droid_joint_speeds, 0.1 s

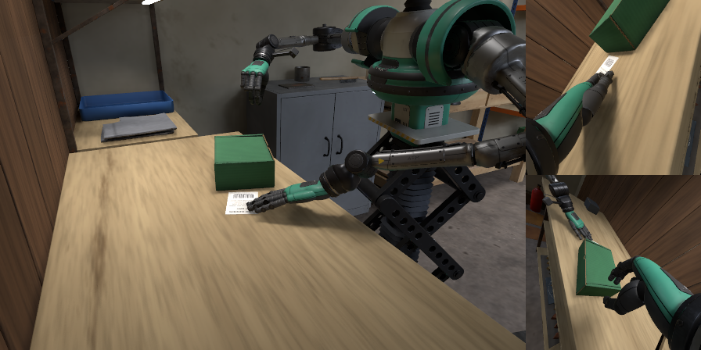R joints 78 84 -75 123 113 -41 -35, 443 -187 1015, 14 23 -96, 47 84 27, 32, tips 15 23 124, 23 70 125, 6 70 125, -10 40 66, -21 39 60. L joints 4 71 -33 121 24 -29 31, 444 238 805, 24 -1 -97, -85 49 -21, 31, tips 55 -104 75, 27 -145 95, 4 -155 101, -18 -145 98, -40 -123 86. Torso joints 275. Base. Camera 643 912 1241, -18 -90 -40, -98 20 -1

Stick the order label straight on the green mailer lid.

[0.00, -0.01, 0.00, -0.01, 0.00, 0.00, 0.00, 0.67, 0.000, 0.000, 0.000, 0.000, 0.000, 0.000, 0.000, 0.000, 0.000, 0.000, 0.000, 0.000, 0.000, 0.000, 0.000, 0.26, -0.14, -0.10, -0.09, 0.16, -0.14, -0.16, 0.69, 0.000, 0.000, 0.000, 0.000, 0.000, 0.000, 0.000, 0.000, 0.000, 0.000, 0.000, 0.000, 0.000, 0.000, 0.000, 0.000, 0.000, 0.000, 0.00]
